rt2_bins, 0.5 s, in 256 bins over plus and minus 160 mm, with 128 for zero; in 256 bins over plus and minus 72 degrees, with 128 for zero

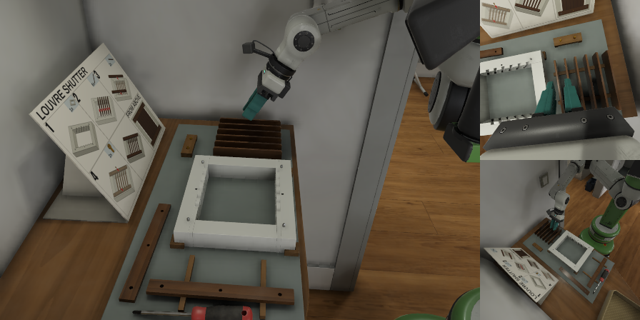R 656 -347 157, 50 -4 -87, -8 -100 0, 20. Base. Camera 706 558 617, -3 -83 -56, -100 2 2

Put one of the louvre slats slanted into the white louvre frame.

0 132 137 85 128 128 128 200 128 128 128
